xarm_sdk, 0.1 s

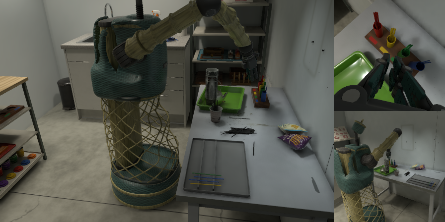R 709 241 169, 24 30 -92, 65 -76 -8, 11. Base. Camera 874 -1502 778, -37 82 -45, 92 39 -4
arm.set_servo_cartesian([708.6, 241.1, 168.8, -175.3, -22.4, 38.8])
arm.set_gripper_position(83)
base.move(0.0, 0.0, 0.0)

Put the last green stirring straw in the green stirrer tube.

arm.set_servo_cartesian([707.0, 185.1, 168.6, -174.7, -16.8, 37.1])
